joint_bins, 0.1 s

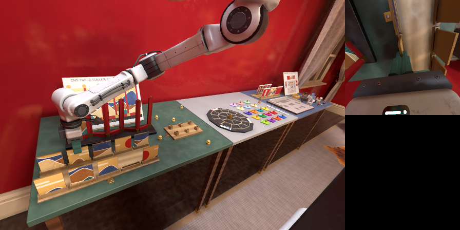R joints -22 60 -104 81 61 -73 20, 588 476 82, 0 0 -100, -100 -2 0, 4. Torso joints 599. Base. Camera -22 456 570, 72 -51 -47, -52 -85 13

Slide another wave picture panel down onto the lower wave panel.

129 129 129 130 128 126 129 0 128 128 128 128
